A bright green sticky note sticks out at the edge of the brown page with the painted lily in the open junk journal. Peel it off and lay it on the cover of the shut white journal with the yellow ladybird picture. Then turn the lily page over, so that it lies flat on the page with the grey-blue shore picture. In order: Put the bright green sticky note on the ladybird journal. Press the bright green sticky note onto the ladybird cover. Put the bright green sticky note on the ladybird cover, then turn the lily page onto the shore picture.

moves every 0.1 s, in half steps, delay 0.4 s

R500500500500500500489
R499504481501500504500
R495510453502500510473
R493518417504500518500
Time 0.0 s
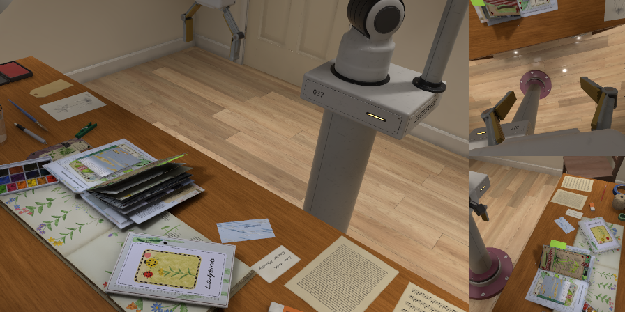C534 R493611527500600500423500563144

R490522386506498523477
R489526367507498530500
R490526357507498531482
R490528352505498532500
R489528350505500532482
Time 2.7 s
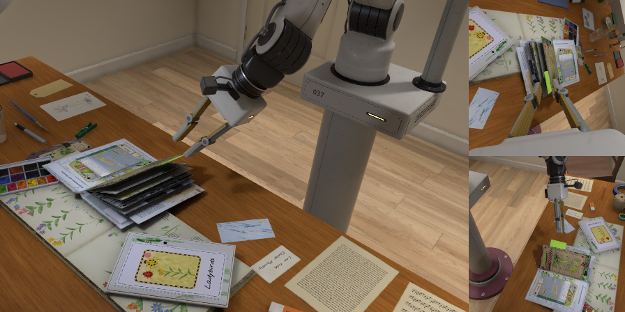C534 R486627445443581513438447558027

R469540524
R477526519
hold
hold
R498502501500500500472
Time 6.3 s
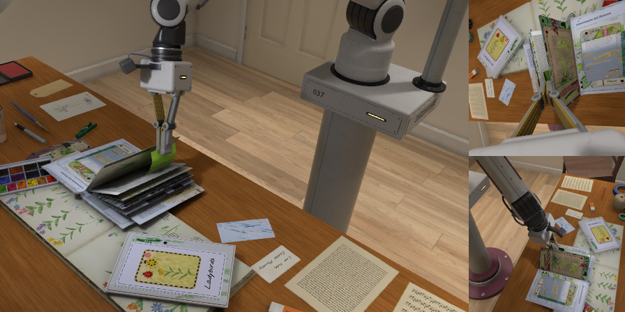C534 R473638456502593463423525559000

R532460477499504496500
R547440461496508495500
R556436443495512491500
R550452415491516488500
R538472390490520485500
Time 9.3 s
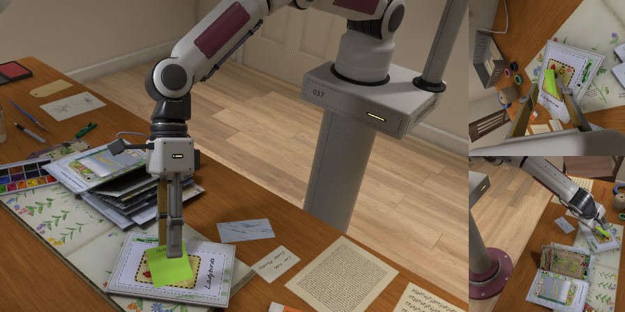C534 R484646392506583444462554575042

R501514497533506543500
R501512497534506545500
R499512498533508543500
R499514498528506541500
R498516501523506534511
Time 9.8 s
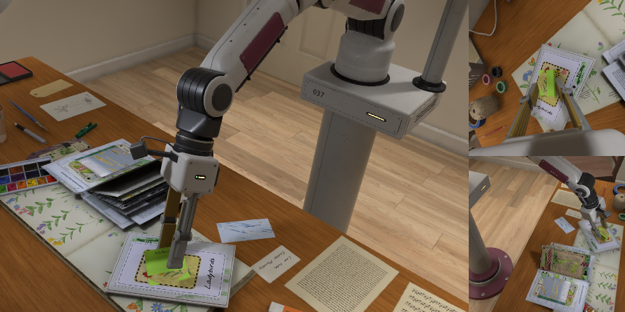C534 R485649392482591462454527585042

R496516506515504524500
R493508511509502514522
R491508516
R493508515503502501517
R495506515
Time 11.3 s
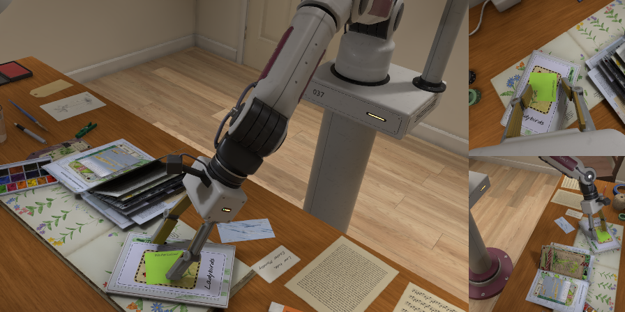C534 R484652394452586483455492589072

R481444620522476496492
R480458635522478496500
R480464642520480497493
R481466646520480497500
R480468648520480497493
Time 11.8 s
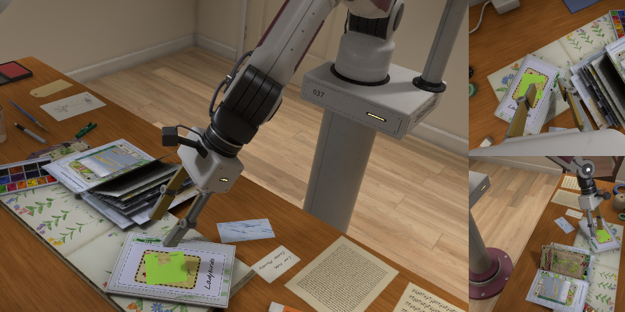C534 R481641403454588487448485584050

R482468647520480497500
R481468644520482497496
R484470630519484495500
R485476610516486496500
R492484576512490498500
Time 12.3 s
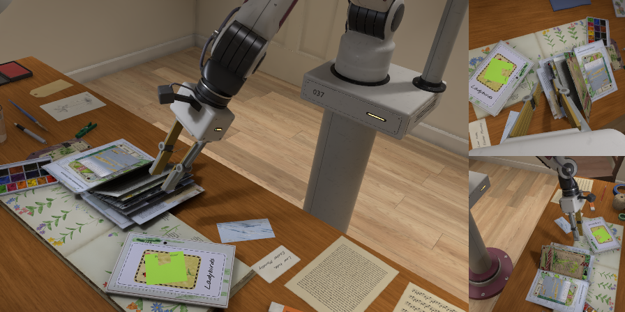C534 R477634430457590492436476573032

hold
R498496518
hold
hold
hold
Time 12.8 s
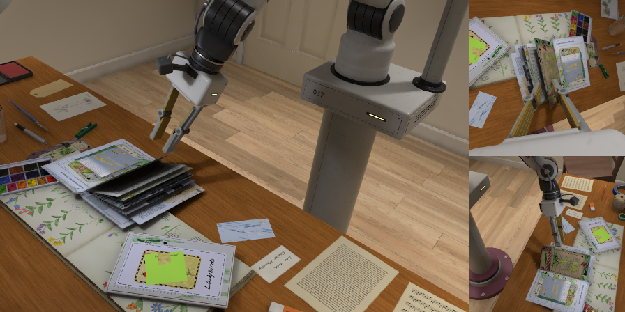C534 R474630452459591497429470563028

R496526500
R493550498
R487570500
R483568506
R468534523
R453496541
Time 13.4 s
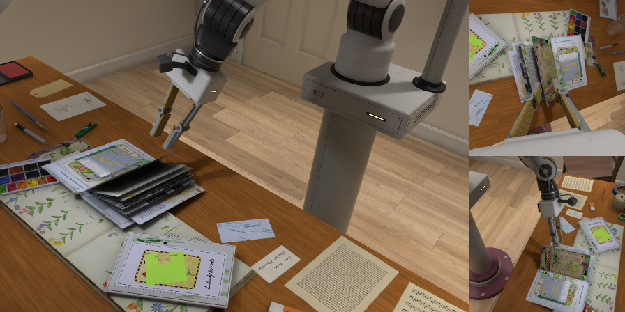C534 R474630453459591498429469563028

R436470558497500499500
R426468566497500497500
R419484570
R415504570496500495508
R418528567496500495500
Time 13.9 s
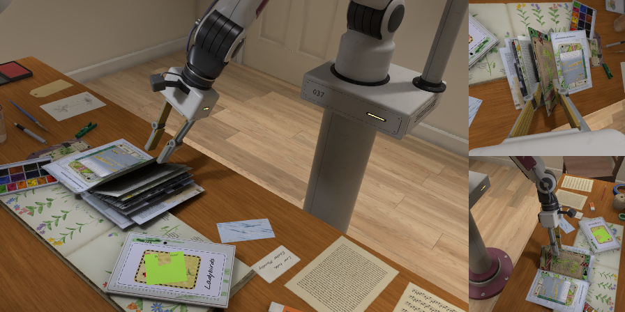C534 R470639455459591498429469563028

R420544561495500493514
R433556548493498492500
R442562539492498490505
R454562530490498491500
R460556525490498491503
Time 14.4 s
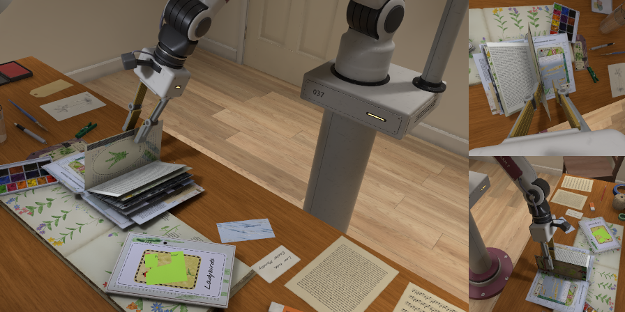C534 R455636468461592496428472563028

R461528527
R458494530496500495513
R462444529
R470402524500500500510
R480382516
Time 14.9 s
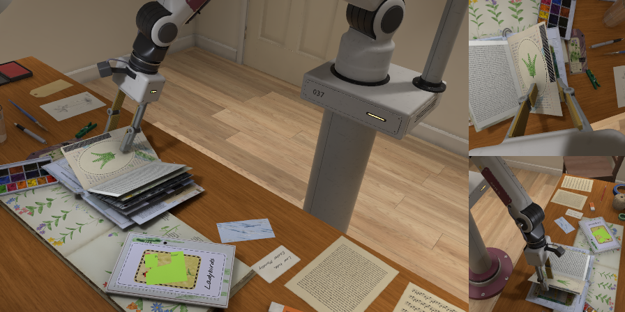C534 R444647475467594491426480564048

R487388511
R492420507
R495454504
hold
hold
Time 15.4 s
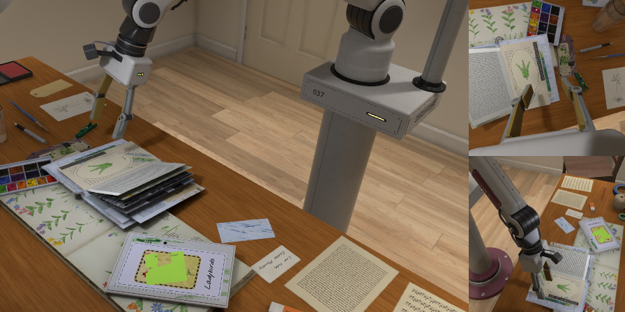C534 R437638480469595489425483564070

hold
hold
hold
hold
hold
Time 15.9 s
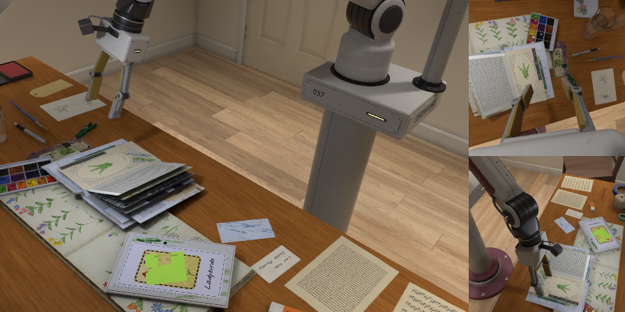C534 R436628481469595490425483564070

hold
hold
hold
hold
hold
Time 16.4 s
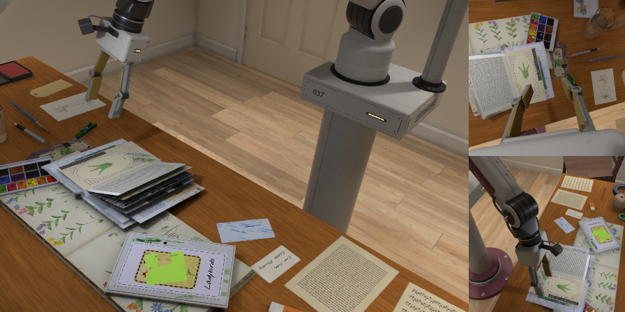C534 R436628481469594490425482564070

hold
hold
hold
hold
hold
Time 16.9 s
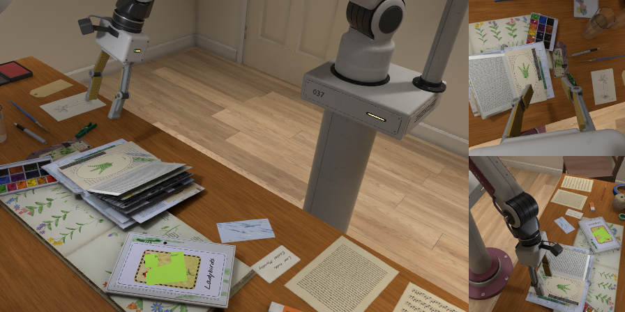C534 R436628481469594490425482564070

done
